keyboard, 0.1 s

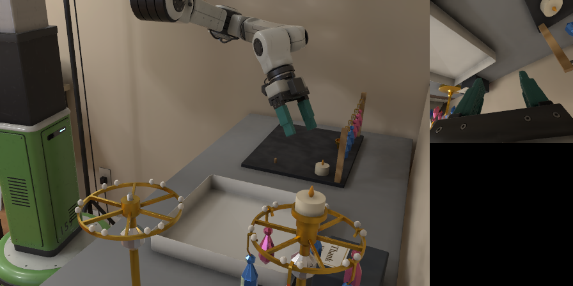R 217 378 1000, 33 83 -45, 81 0 59, 64. Base. Camera 1367, 1 39 92, 100 -1 0

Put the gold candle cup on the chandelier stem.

> d10 f5 w22 q2
